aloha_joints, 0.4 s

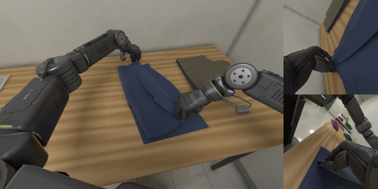R joints 75 48 -76 115 114 -68 -51, 385 -66 918, -4 9 -100, -38 92 10, 1, tips 12 27 104, 18 40 105, 2 41 107, -11 40 102, -23 40 92. L joints 78 27 -76 45 87 -48 -46, 734 213 864, 26 20 -95, -60 80 0, 0, tips 16 -40 103, 17 -53 105, 2 -43 107, -10 -41 103, -24 -43 91. Torso joints 650. Base. Head 14 50. Camera 129 18 1315, 62 15 -77, 24 -97 0
[1.354, 0.468, -1.329, 0.793, 1.518, -0.841, -0.804, 0.00, 0.016, -0.040, 0.103, 0.017, -0.053, 0.105, 0.002, -0.043, 0.107, -0.010, -0.041, 0.103, -0.024, -0.043, 0.091, 1.310, 0.833, -1.335, 2.011, 1.986, -1.180, -0.895, 0.01, 0.012, 0.027, 0.104, 0.018, 0.040, 0.105, 0.002, 0.041, 0.107, -0.011, 0.040, 0.102, -0.023, 0.040, 0.092, 0.650, 0.000, 0.000, 0.000, 0.243, 0.872]

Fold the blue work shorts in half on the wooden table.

[1.340, 0.422, -1.321, 0.726, 1.522, -0.819, -0.859, 0.00, 0.019, -0.072, 0.079, 0.017, -0.033, 0.096, 0.005, -0.028, 0.098, -0.010, -0.041, 0.103, -0.023, -0.042, 0.091, 1.187, 0.894, -1.321, 1.910, 2.039, -1.187, -1.127, 0.00, 0.019, 0.067, 0.080, 0.014, 0.017, 0.091, 0.005, 0.027, 0.098, -0.010, 0.038, 0.102, -0.023, 0.041, 0.092, 0.650, 0.000, 0.000, 0.000, 0.241, 0.872]
